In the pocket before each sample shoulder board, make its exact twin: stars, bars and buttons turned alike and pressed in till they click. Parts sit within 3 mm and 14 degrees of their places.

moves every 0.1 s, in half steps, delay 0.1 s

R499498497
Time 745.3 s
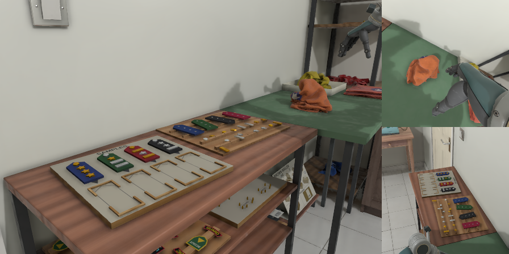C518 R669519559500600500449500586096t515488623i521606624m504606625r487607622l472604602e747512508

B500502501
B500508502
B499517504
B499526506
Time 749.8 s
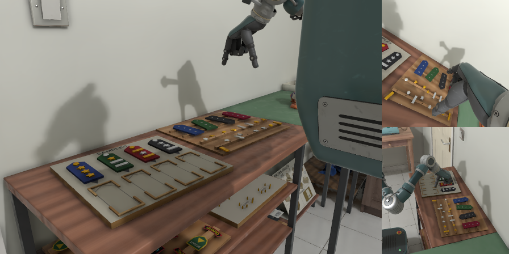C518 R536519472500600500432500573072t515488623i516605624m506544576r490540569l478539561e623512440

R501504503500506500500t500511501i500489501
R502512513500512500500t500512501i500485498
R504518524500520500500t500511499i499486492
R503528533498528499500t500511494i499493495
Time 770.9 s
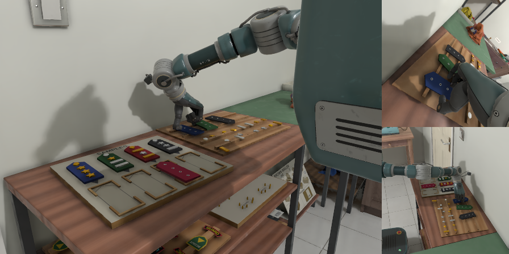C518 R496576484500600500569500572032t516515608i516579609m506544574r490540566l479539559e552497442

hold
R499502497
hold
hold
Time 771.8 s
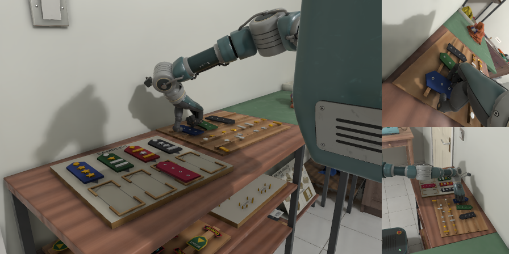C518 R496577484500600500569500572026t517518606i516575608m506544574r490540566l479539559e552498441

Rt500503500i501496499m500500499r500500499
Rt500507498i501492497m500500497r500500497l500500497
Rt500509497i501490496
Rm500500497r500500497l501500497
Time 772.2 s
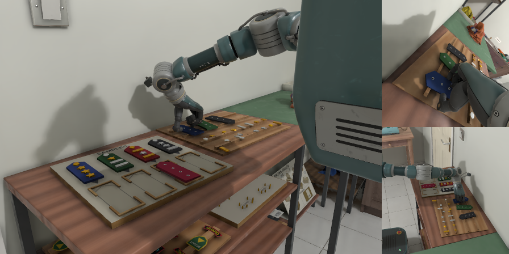C518 R496577484500600500569500572026t516519607i517575608m506544572r490540564l479539558e552498441

Rt500510497m500500497r500500497l501501498
Ri502489496m500500497l501501498
Rm500500497r500500497l500500498
Rm500500497l500500498
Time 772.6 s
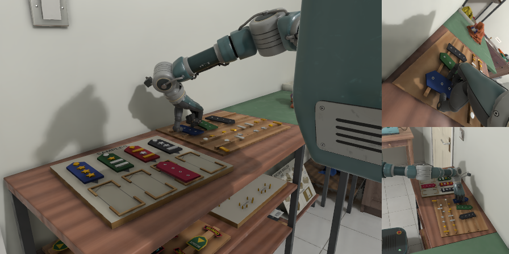C518 R496577484500600500569500572026t517519607i516575608m506544569r490540561l479540555e552498441

Rm500500497r500501497l500500498
R501492498
R502484497m500500497r500501498l500501498
R499474494
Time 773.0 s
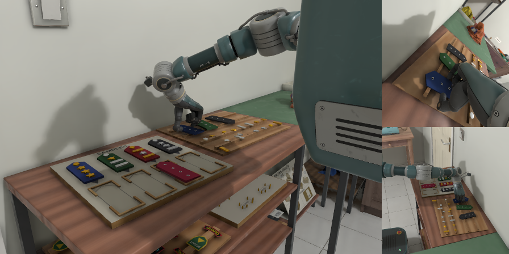C518 R496576484500600500569500572026t517519607i517575608m506544565r490541558l479540553e552498441

R497468489m500501498r500501498
R492466474
R488466455499500502500
R479472431r500502499l500501500
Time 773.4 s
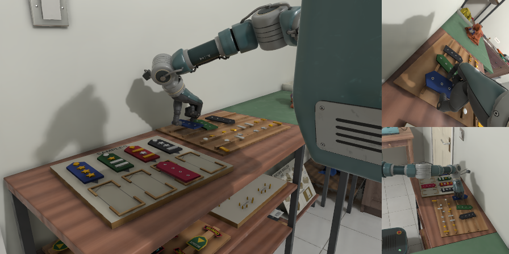C518 R495570481500600500569500572026t517519607i517575608m506545563r490542556l478541551e553494442

R472480412498502503500
R467490397496502502500
R464494394
R465498389497502501500
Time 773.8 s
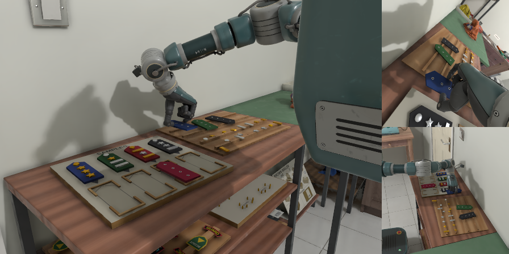C518 R489567463498600498570503571026t517519607i517575608m506545563r490543556l478542551e551491441

R465500389496502502500
R465500389e455502474
R466500392496502502500e454500472
R465498389
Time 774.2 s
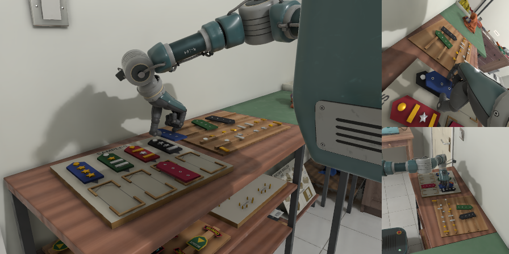C518 R481567440497600497571505571026t517519607i517575608m506545563r490543556l478542551e543491436

R467498390496502502500
R465500389
R466500392498500503500
R465504389498500503500
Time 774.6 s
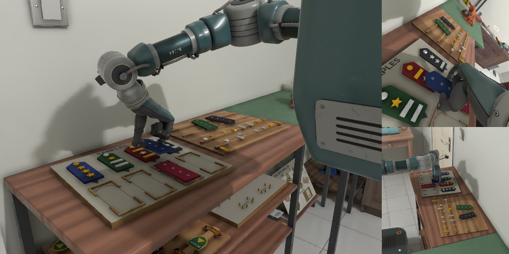C518 R474567418495600495571507570026t517519607i517575608m506545563r490543556l478542551e533492429

R464506391496502502500e449528450
R465512389496502502500
R466518392496502502500
R469520401498502503500
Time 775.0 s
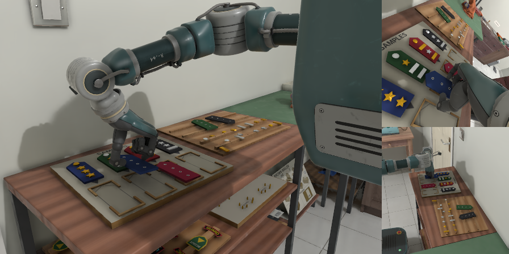C518 R467569395493600493572510569026t517519607i517575608m506545563r490543556l478542551e522497418

R475520414498500503500e468566450
R480518436498500503500e482556465
R487516459e488530474
R495508481
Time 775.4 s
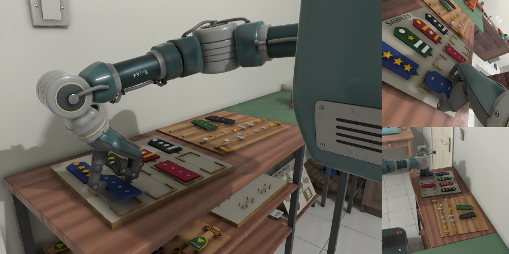C518 R461573379491599492572512568026t517519607i517575608m506545563r490543556l478542551e515506408

R501502491
hold
hold
hold
hold
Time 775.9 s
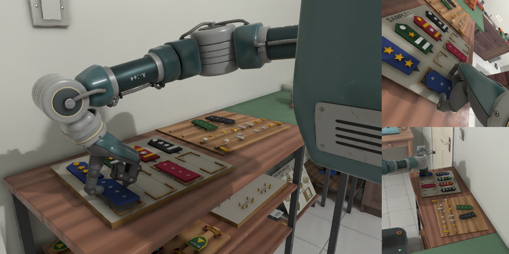C518 R461574377491599492572512568026t517519607i517575608m506545563r490543556l478542551e513507406

hold
hold
hold
R502500501
hold
R503500499
R503500499
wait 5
R504504498501502503500
R505510496504502505500e505516503
R504510498e504524500
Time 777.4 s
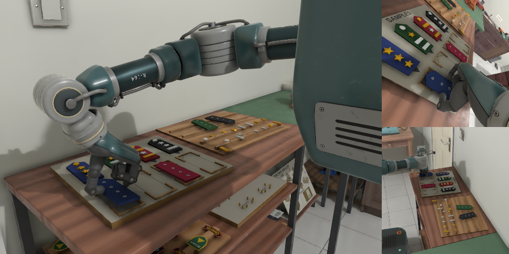C518 R461574378491599492572512568026t517519607i517575608m506545563r490543556l478542551e514507406

R503508499e503522499
R506504499e503514502
R508502498501500498500
R507502497506500494500
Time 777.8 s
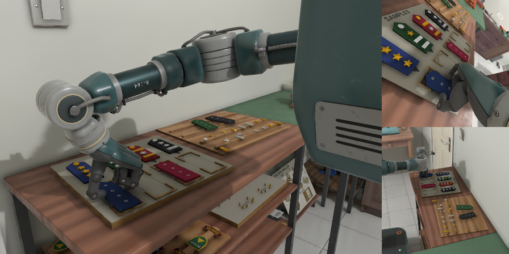C518 R462576378489599493573512568026t517519607i517575608m506545563r490543556l478542551e515511407

R502504497511500490500
R501504498512500488500i501490497
R499504497508500491500
hold
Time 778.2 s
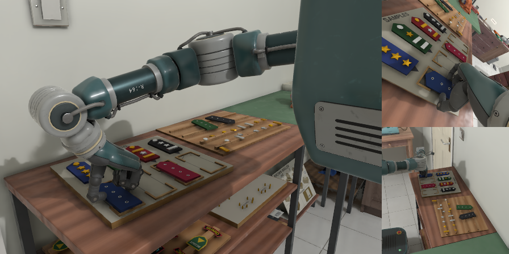C518 R462577378495600499573504568026t517519607i517575608m506545563r490543556l478542551e512512403

R501500498501500498500
R501500498
hold
hold
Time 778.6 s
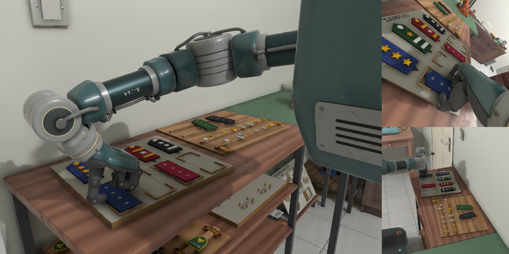C518 R462577377498600501573501568026t517519607i516575608m506545563r490543556l478542551e511512401

Rt500508497i501492498
Rt500503499i500497499
Rt500499500i500501500
Rt499498501
